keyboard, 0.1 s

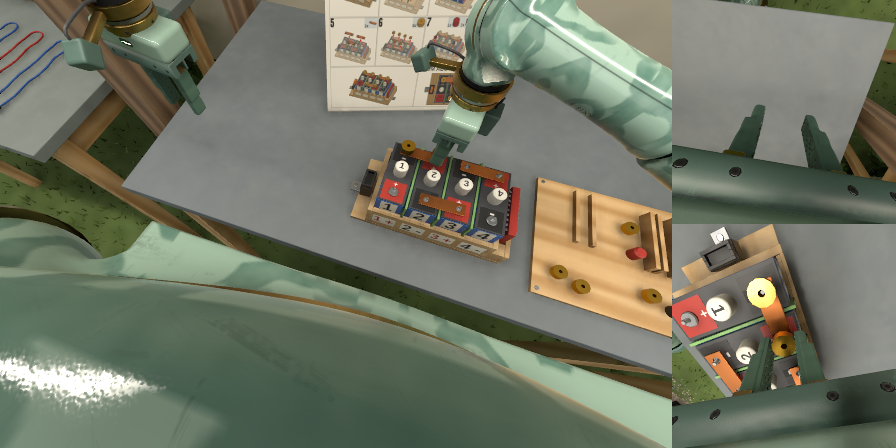R 185 383 296, 0 100 0, 46 0 89, 25. L -249 323 354, 0 100 0, -89 0 45, 42. Base. Head 19 68. Camera 498, 0 92 38, 100 0 0

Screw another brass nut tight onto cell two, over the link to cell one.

R> w1 e8 x25
